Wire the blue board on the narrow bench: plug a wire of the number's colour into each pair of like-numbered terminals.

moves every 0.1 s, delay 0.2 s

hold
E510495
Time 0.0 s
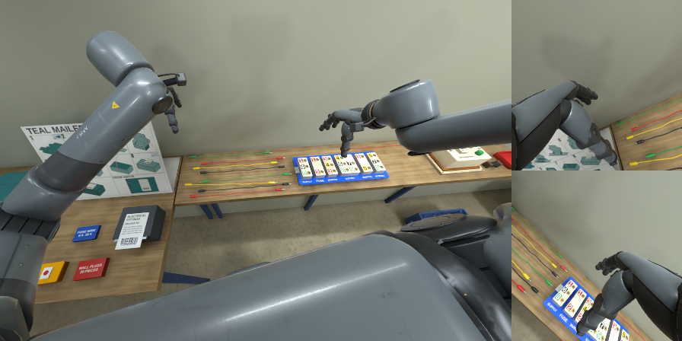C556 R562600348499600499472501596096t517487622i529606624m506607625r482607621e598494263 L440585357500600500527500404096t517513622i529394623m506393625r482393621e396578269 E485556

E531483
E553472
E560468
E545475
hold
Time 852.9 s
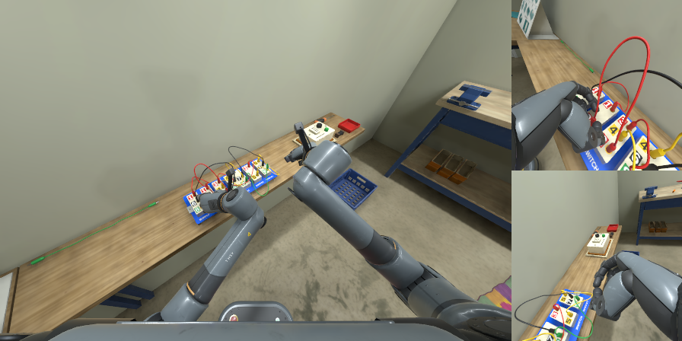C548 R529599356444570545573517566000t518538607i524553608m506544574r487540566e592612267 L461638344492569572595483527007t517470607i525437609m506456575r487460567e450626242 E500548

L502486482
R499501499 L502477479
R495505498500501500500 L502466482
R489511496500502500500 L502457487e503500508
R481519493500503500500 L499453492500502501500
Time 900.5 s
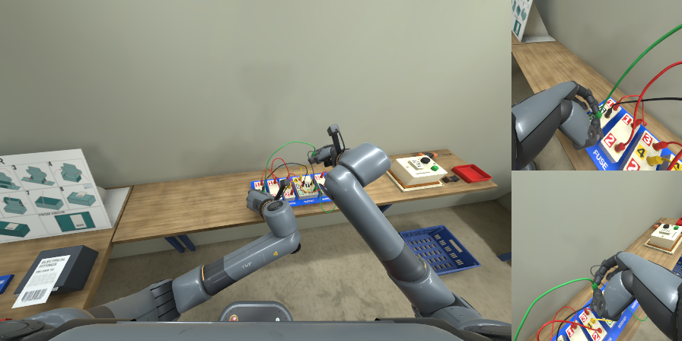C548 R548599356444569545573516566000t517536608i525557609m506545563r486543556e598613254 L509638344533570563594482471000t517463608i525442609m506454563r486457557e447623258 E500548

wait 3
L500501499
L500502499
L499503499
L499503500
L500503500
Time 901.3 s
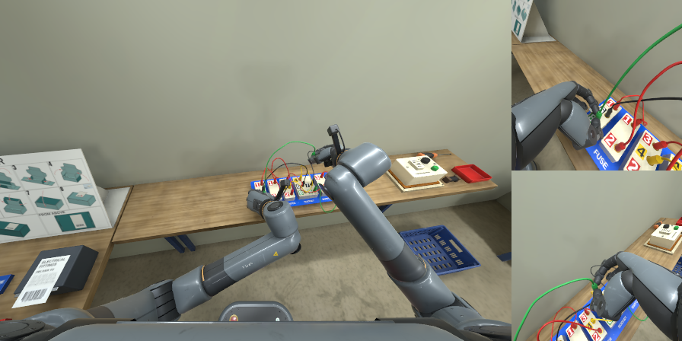C548 R548599356444569545573516566000t517536608i525557609m506545563r486543556e598613254 L510638344533570563594482471000t517463608i525442609m506454563r486457557e447623257 E500548

L500503500
L500502499
L500502499
L500502500
hold
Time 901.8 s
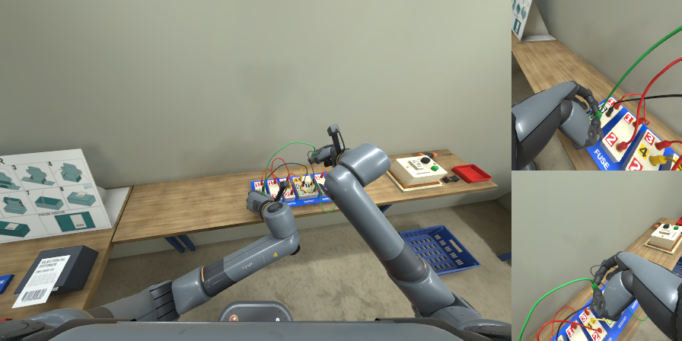C548 R548599356444569545573516566000t517536608i525557609m506545563r486543556e598613254 L509639344533570563594482471000t517463608i525442609m506454563r486457557e447623257 E500548

L500501500
L500502500
hold
L500500500t504487493i499514490
Lt505485491i499516488
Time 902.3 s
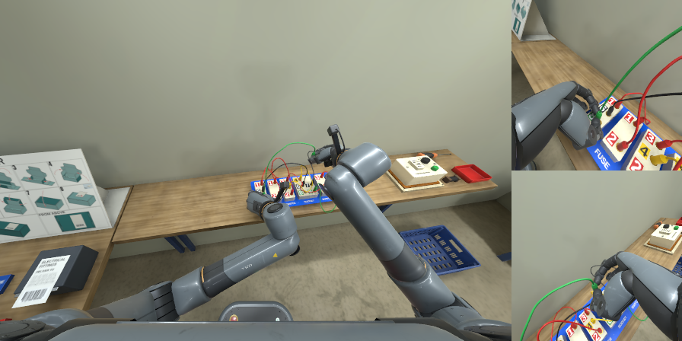C548 R548599356444569545573516566000t517536608i525557609m506545563r486543556e598613254 L509640344533570564594482471000t517463608i525442609m506454563r486457557e447623257 E500548

hold
Lt504484491i499516489
hold
hold
L500498500t503485492i499515490
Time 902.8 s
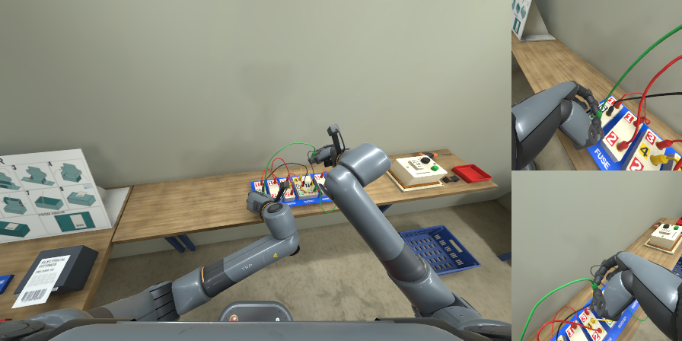C548 R548599355444569545573516566000t517536608i525557609m506545563r486543556e598613254 L509640344533570563594482471000t518463608i525442609m506454563r486457557e447623257 E500548

L500497501t503488494i499512492r500500499
L501498502
L502500503
L502501503
L501501501
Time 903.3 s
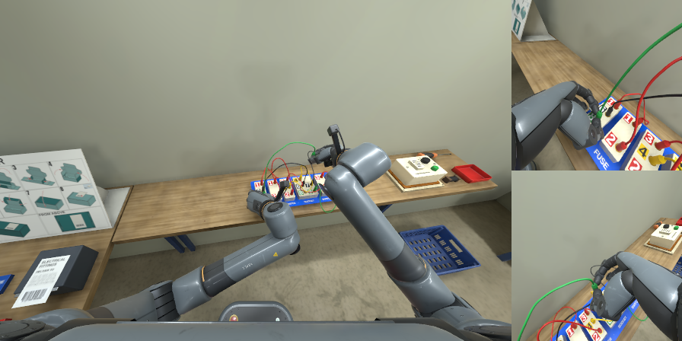C548 R548599356444569545573516566000t517536608i525557609m506545563r486543556e598613254 L510639344533570563594482471000t518463608i525443609m506454563r486457556e447623257 E500548

L500502500
hold
L499502500
hold
hold
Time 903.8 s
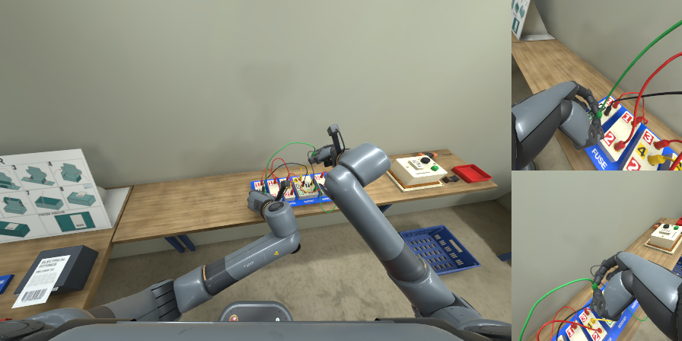C548 R548599356444569545573516566000t517536608i525557609m506545563r486543556e598613254 L510640345533570563594482471000t518463608i525443609m506454563r486457556e448623258 E500548

hold
L500501500
L500502500
L500502500
L500503500
L500504500t502485492i499514491r500500501
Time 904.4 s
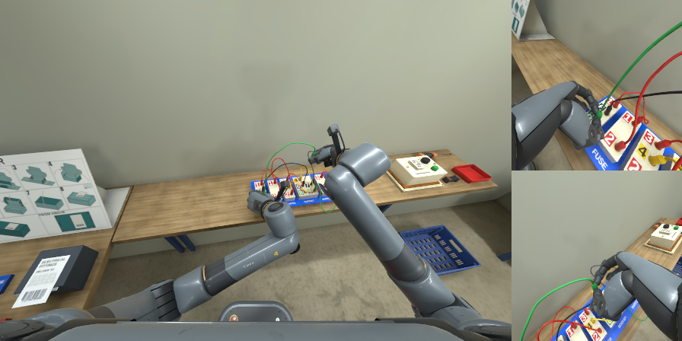C548 R548599356444569545573516566000t517536608i525557609m506545563r486543556e598613254 L510641345533570564594482471000t518463608i525443609m506454563r486457556e447623257 E500548

L500505500t503483490i499516489
L500505500t503480488i498518487
L500506500t504478486i498520485
L501506500t505476484i498522483
L500506500t505475483i498523482
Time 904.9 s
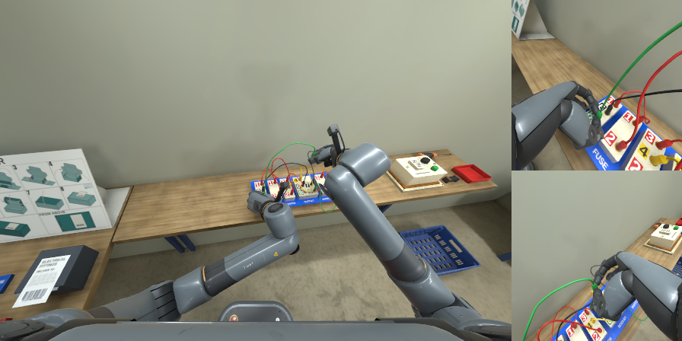C548 R548599356444569545573516566000t517536608i525557609m506545563r486543556e598613254 L510642345533569564594482470000t518463608i525443609m506454563r486457557e447623257 E500548

hold
hold
hold
L500503500t503486492i499513492
L500501500t501500500i500501500
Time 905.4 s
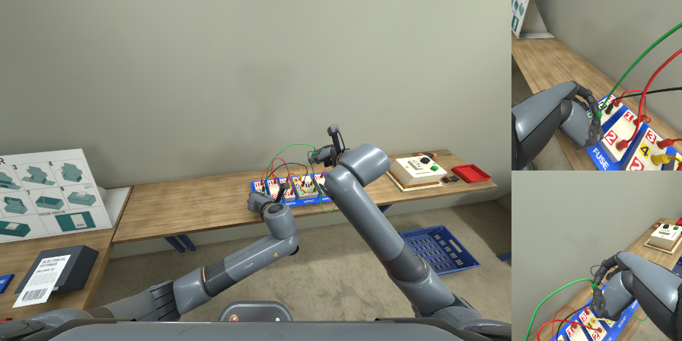C548 R548599356444569545573516566000t517536608i525557609m506545563r486543556e598613254 L510642345534569564594482470000t517463608i525443609m506454563r486457557e447623257 E500548

L500500500t500501500i500499500
L501497500t500502500i500498500
L501490500t500503500i500497500
L500484501t500503500i500497500
Rt505512493 L500487502t500503500i500497500
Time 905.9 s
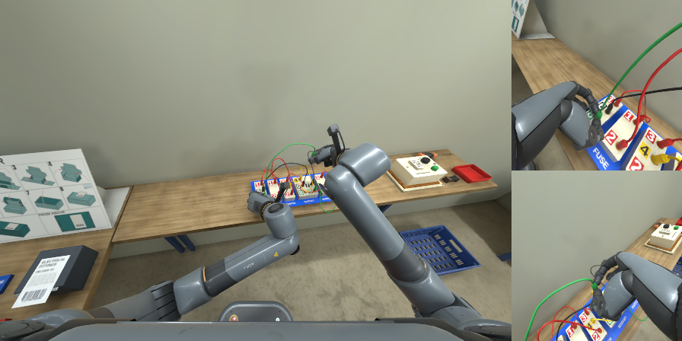C548 R548599356444569545573516566000t517536608i525557609m506545563r486543556e598613254 L510641345533570563594482471001t517465608i525441609m506454563r486457557e447623257 E500548

L502494503t500503500i500499500m500501505r500501504
Lm500502507r500502506
Lm500502507r500502507
Lm500500506r500501505
Lt500494499i500505500m500500505r500501504
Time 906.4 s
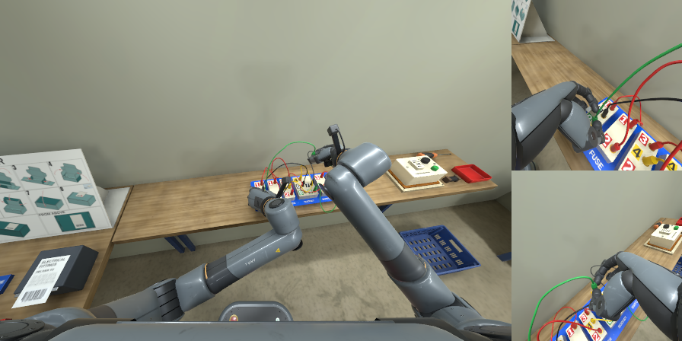C548 R548599355444569545573516566000t518536608i525556609m506545563r486543556e598613254 L510637346533570563594482471005t517469608i525438609m506456569r487459561e449623258 E500548

Lr500500503
Li500505500
Li500505500
Lt500498500i500505500
Lt500501501i500505500
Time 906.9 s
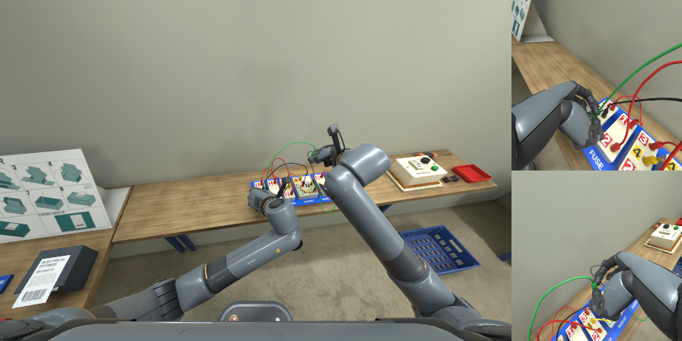C548 R548599356444569545573516566000t518536608i525556609m506545563r486543556e598613254 L511637346533570563594482471000t517464607i525444609m506456575r487460567e449623258 E500548

Lt501498499i500504498m500500499r500500499
Lt501493496i499507495m500500497r500500497
Lt501489495i499510494
Lt502489495m500500497r500500497
L499501500t502491496i500507495m500500497r500500497
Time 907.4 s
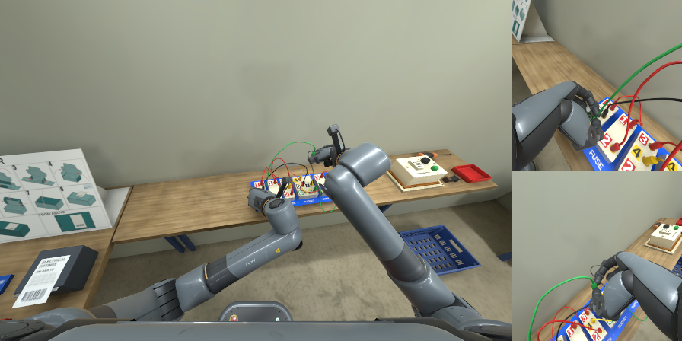C548 R548599356444569545573516566000t518536608i525556609m506545563r486543556e598613254 L511637346533570563594482470000t517464607i524448609m506456573r487460565e449623258 E500548

Rt502513493 Lt502490496i499508495m500500497r500500497
L499502500t502489495i499509494m500500497r500500497
L499503500t502488495m500500497r500500497
L499504501m500500497
L499506501m500500497r500499497
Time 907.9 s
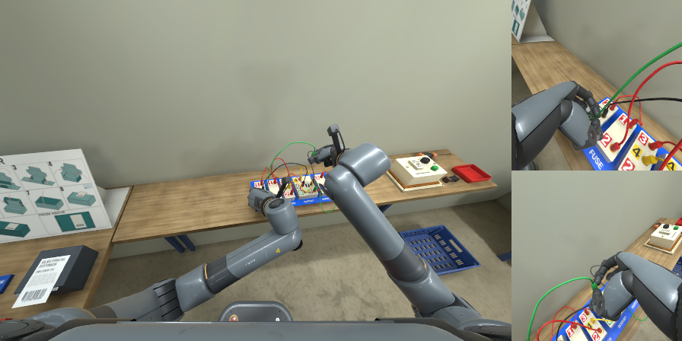C548 R548599356444569545573516566000t518536608i525557609m506545563r486543556e598613254 L511637346534570564594482470000t517463608i524449609m506456568r487459560e449623258 E500548

L499509501m500500497
L499511501m500499498
L499511501r500499499e496500501
hold
L498510500
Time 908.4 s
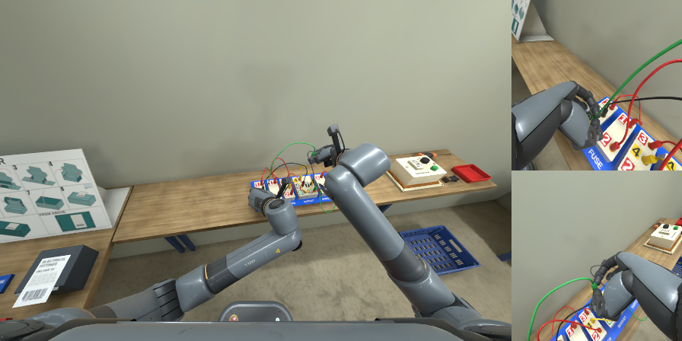C548 R548599356444569545573516566000t517536608i525557609m506545563r486543556e598613255 L511638346534569564594482470000t516464608i524449607m506456564r487458557e449623258 E500548

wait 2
L499512501
L499514501
L499515501
L499517501
L499517501
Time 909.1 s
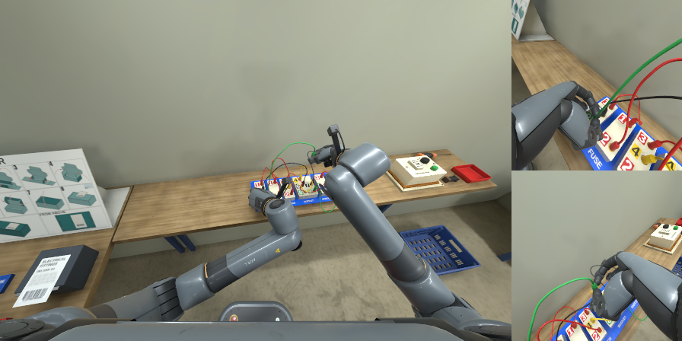C548 R548599356444569545573516566000t517536608i525557609m506545563r486543556e598613255 L511638347534569564594482470000t516463607i524449607m506455564r486458557e449623259 E500548

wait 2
L499517501
L499518502
L499518502
L499519502
hold
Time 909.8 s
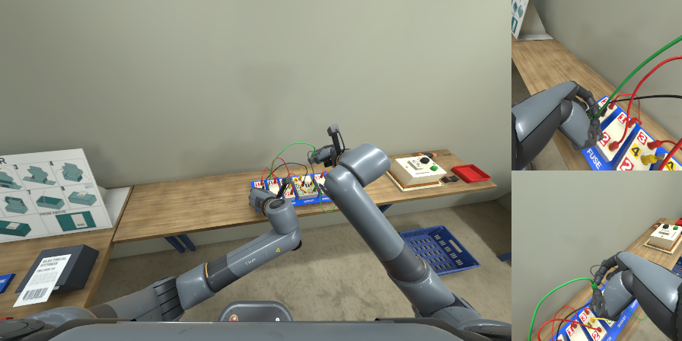C548 R548599356444569545573516566000t517536608i525557609m506545563r486543556e598613255 L511638348534568564594481470000t516464607i524450605m506455564r486458557e449623260 E500548

hold
L499513502
L499507501t502492497i500503500m500500502r500500502
L499503501t501500500i500494503m500501507r500502506
L499499501t501505500i501489503m500500508r500502508
L498497499t501506501i501488503m500500506r500501506
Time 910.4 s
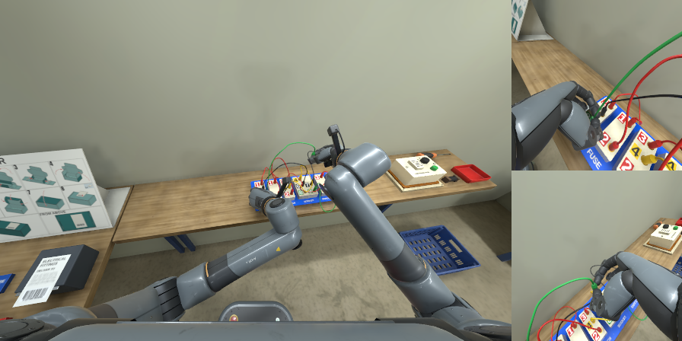C548 R548599356444569545573516566000t517536608i525557609m506545563r486543556e598613255 L511638347534569564594482470000t517464607i524450605m506455564r486458557e449623260 E500548

L497496496i501491502m500500505r500500505
L498497496i500497501
hold
Lt499500500i500501500
Lt500495500i500503500
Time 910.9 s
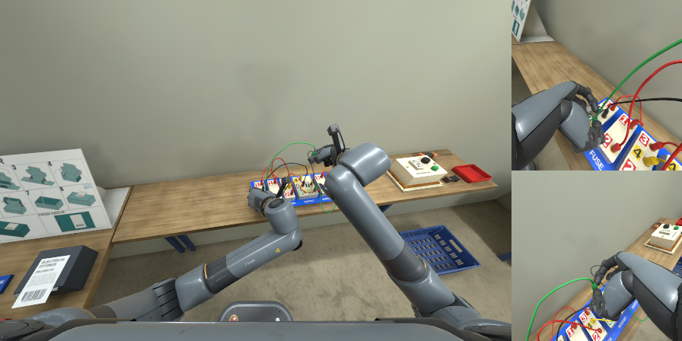C548 R548599356444569545573516566000t517536608i525557609m506545563r486543556e598613254 L510637346533570563594482471006t518469608i525437609m506456574r487460566e449623258 E500548

Lt500494500i500506500
hold
Li500506500
L500501500t500498500i500506500
Lt500497500i500506500
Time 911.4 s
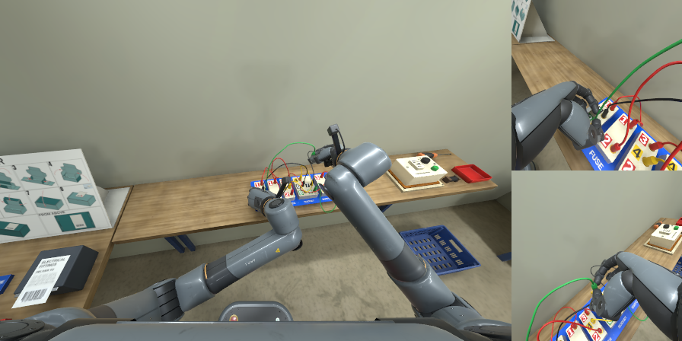C548 R548599356444569545573516566000t517536608i525557609m506545563r486543556e598613254 L510637346533570563594482471000t518465608i525442609m506456575r487460567e449623258 E500548

Lt500501499i500501499
Lt500496497i499505496m500500499r500500499
Lt501491495i499509494m500500497r500500497
hold
Lt501493497i500506497m500500497r500500497
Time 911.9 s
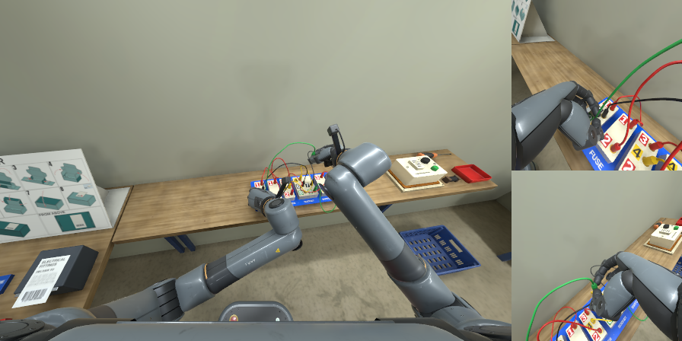C548 R548599356444569545573516566000t517536608i525557609m506545563r486543556e598613254 L510637346533570563594482471000t517464607i524447609m506456575r487460567e449623258 E500548

Lt501492497i499506497m500500497r500500497
Lt502491496i500507496m500500497r500500497
L499502500t502490495i499508495m500500497r500500497
L499503500t502489495i499509494m500500497r500500497
L499505500m500500497
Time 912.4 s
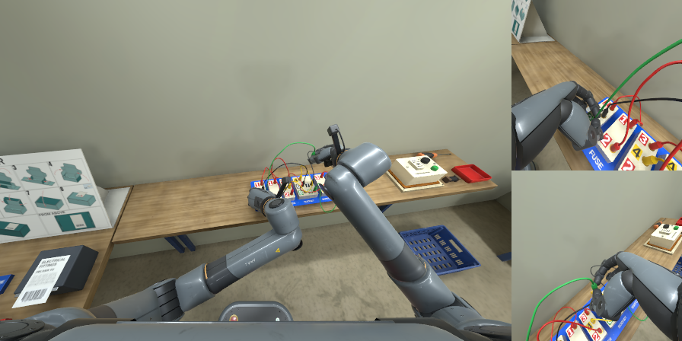C548 R548599356444569545573516566000t517536608i525557609m506545563r486543556e598613254 L511637346533570563594482471000t517464608i524449608m506456570r487459562e449623258 E500548

L499507500m500500497r500499497
L499509500m500500497
L499511500m500499498
Lr500499499
hold
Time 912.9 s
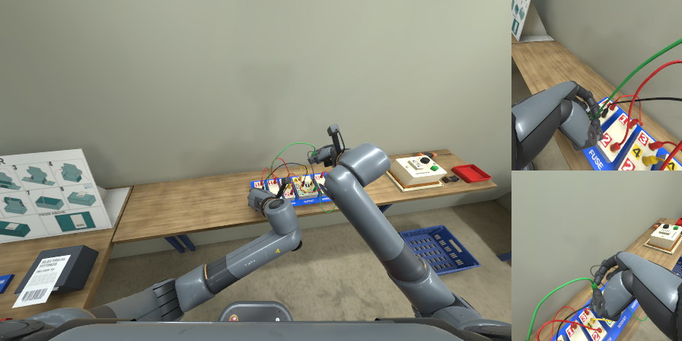C548 R548599356444569545573516566000t517536608i525557609m506545563r486543556e598613254 L511638346534569564594482470000t517464607i524450607m506456565r487459557e449623258 E500548

hold
L500512501
L500513501
L500515501e497500502
L499516501
L499516501
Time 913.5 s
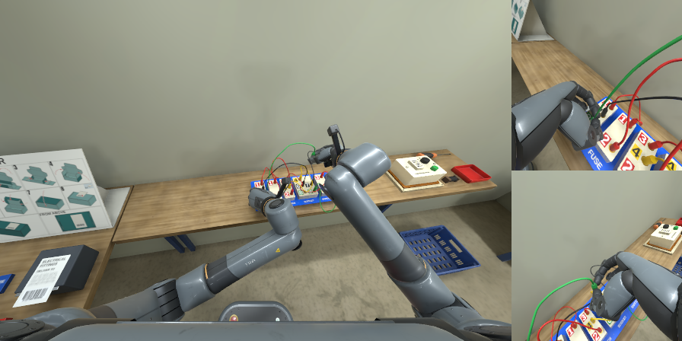C548 R548599356444569545573516566000t517536608i525557609m506545563r486543556e598613255 L511638347534569564594482470000t516464607i524450606m506455564r486458556e449623259 E500548

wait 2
L498516501
L499517502
L499518502
L499519502
hold
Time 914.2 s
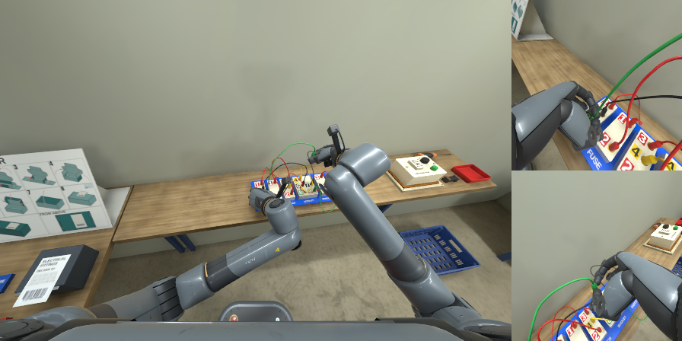C548 R548599356444569545573516566000t517536608i525557609m506545563r486543556e598613255 L511638348534569564594481470000t517464607i524451605m506455564r486458556e449623260 E500548

hold
L498518501
hold
L498517501i500506499
Rt502513493i499489493 L498513501t501492498i500502501m500500502r500500502
L498508501t500499500i500494503m500500506r500502506
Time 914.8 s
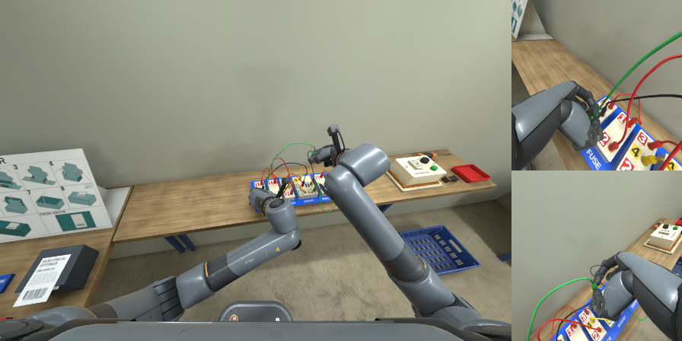C548 R548599356444569545573516566000t517536608i525557609m506545563r486543556e598613255 L511639348534569564594481470000t517464606i524451604m506455564r486458556e449623260 E500548

L499503501t500504501i501488504m500501510r500501507
L499499501t500505501i501488504
L499495498t500505502i501490503m500500505r500501505
L498493495t500503501i500497501m500500502
L498496495t500501500
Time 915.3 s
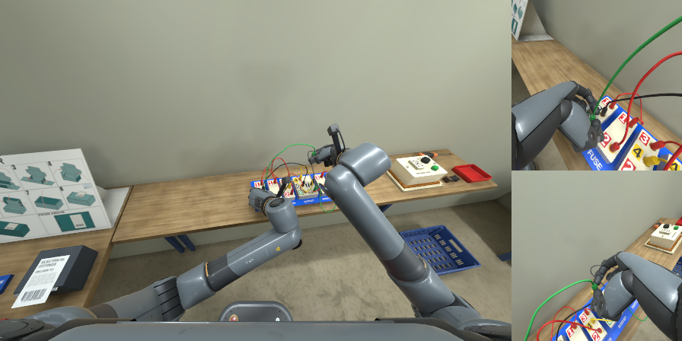C548 R548599355444569545573517566000t516536608i525557609m506545563r486543556e598613254 L511639347533570563594482471002t517467607i525441608m506456573r487459563e449623259 E500548

Lr500500501
hold
Lt500496500i500503500
Lt500495500i500505499
Lt500496500i500505499
